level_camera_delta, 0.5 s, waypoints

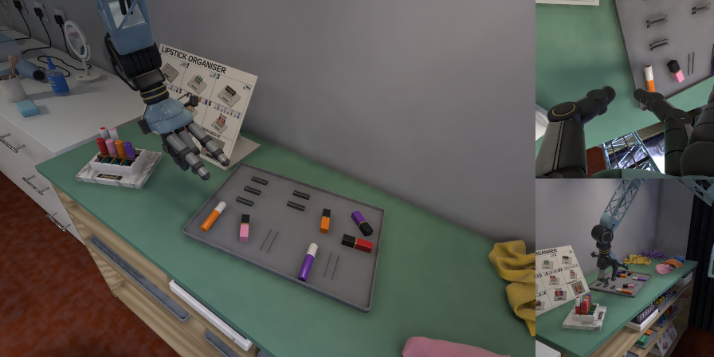R -171 470 590, 34 93 -15, 69 -35 -63, 27, tips 0 -27 176, 30 125 157, 0 24 178, -30 124 157. Camera 581, 5 65 76, 100 -8 0

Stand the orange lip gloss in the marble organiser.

R587546455492473550501t500499500i500500500m500501500r500500500
